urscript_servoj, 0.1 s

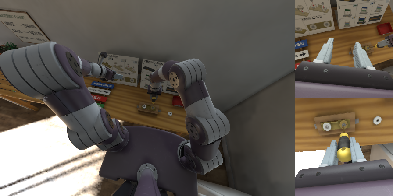R joints -34 31 20 92 0 37 -149, 408 46 228, 0 0 -100, 6 -100 0, 31. L joints 37 -5 21 119 63 41 70, 419 298 408, 61 -27 -74, -41 -91 0, 50. Torso joints 776. Base. Camera 9 15 877, 51 10 -86, 20 -98 0
servoj([-0.5944, 0.5407, 0.3577, 1.5970, -0.0041, 0.6472, -2.6052]) # right
rq_move(172) # right
servoj([0.6516, -0.0956, 0.3662, 2.0813, 1.0984, 0.7186, 1.2282]) # left
rq_move(120) # left
set_torso([0.776])
set_base([0.000, 0.000, 0.0000])

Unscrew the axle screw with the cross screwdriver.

servoj([-0.5959, 0.5385, 0.3595, 1.5939, -0.0018, 0.6533, -2.1607]) # right
rq_move(197) # right
servoj([0.6518, -0.0954, 0.3666, 2.0813, 1.0990, 0.7184, 1.2273]) # left
set_base([0.000, 0.000, 0.0002])
